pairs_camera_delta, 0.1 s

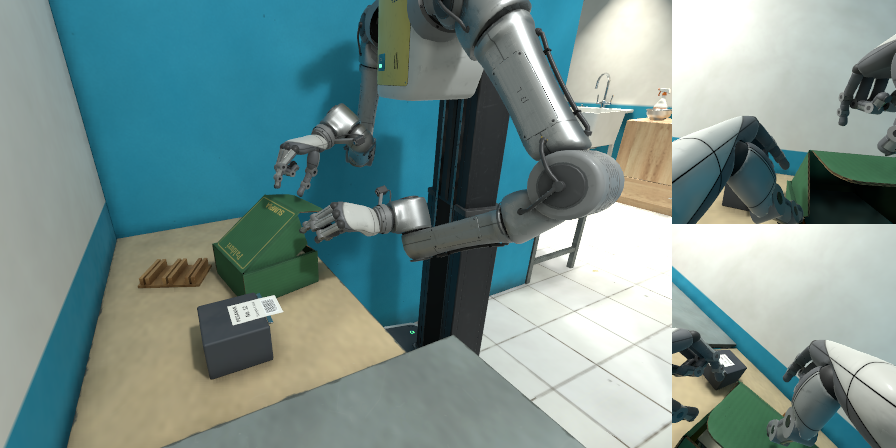R -108 -88 846, -31 95 3, -64 -19 -75, 38, tips 13 13 134, 16 89 135, 7 47 80, -11 43 72. L -58 16 786, -86 40 31, 44 29 85, 35, tips 11 -6 134, 17 -66 136, 7 -47 80, -11 -43 72. Base. Camera 467, -2 -92 -38

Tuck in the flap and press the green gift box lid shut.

R: position x=+8 y=+9 z=+1 rotation rx=-0.5 ry=-0.6 rz=+0.5 grip=+1 thumb thumb_x=+0 thumb_y=+0 thumb_z=+0 index index_x=+0 index_y=+0 index_z=+0 middle middle_x=+0 middle_y=+0 middle_z=+0 ring ring_x=+0 ring_y=+0 ring_z=+0 | L: position x=-6 y=+10 z=-1 rotation rx=+7.6 ry=-1.8 rz=-5.3 grip=-8 thumb thumb_x=+2 thumb_y=-9 thumb_z=+0 index index_x=+0 index_y=-1 index_z=+0 middle middle_x=+0 middle_y=+0 middle_z=+0 ring ring_x=+0 ring_y=+0 ring_z=+0 | base forward=+0 left=+0 turn_left=+0.0
